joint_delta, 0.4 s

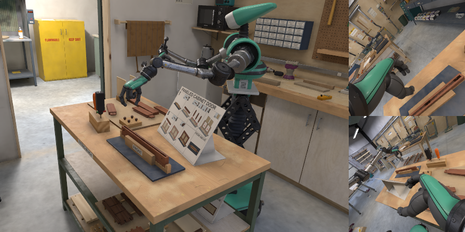R joints 50 12 -24 73 97 -93 16, 462 15 331, -74 56 -37, 62 78 -8, 67, tips 15 6 124, 24 88 125, 6 88 125, -10 40 66, -21 39 60. L joints 59 63 -34 54 50 -62 16, 555 663 263, 5 7 -100, -83 -55 -8, 40, tips 16 -19 124, 23 -75 125, 6 -74 125, -10 -40 66, -22 -39 60. Torso joints 378. Base. Camera 224 1880 700, 9 -93 -37, -99 -12 6

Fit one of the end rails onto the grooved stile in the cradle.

R495497417561363573458499t500500500i500500500m500500500r500500500l500500500 L498501500503499501503501t500500500i500500500m500500500r500500499l501500500 B500500500
